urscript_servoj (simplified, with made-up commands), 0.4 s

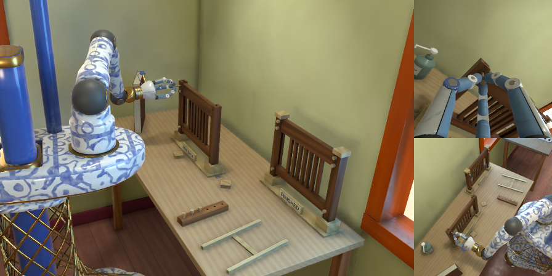R joints -76 68 -4 86 69 -81 53, 452 512 981, 99 13 7, 11 -96 26, 7, tips 0 -11 146, 10 5 146, -10 6 146. Torso joints 591. Base. Camera -12 -1296 1635, 30 85 -44, 95 -32 4
servoj([-1.3298, 1.1953, -0.0702, 1.4998, 1.2042, -1.4073, 0.9167])
rq_move(243)
set_thumb([0.000, -0.011, 0.146])
set_index([0.010, 0.005, 0.146])
set_middle([-0.010, 0.006, 0.146])
set_torso([0.591])
set_base([0.000, 0.000, 0.0000])

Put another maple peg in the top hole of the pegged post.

servoj([-1.3082, 1.1928, -0.0718, 1.4820, 1.1940, -1.3758, 0.9008])
rq_move(250)
set_thumb([-0.001, 0.004, 0.138])
set_index([-0.010, -0.004, 0.133])
set_middle([0.011, -0.007, 0.131])
set_base([0.000, 0.000, -0.0004])
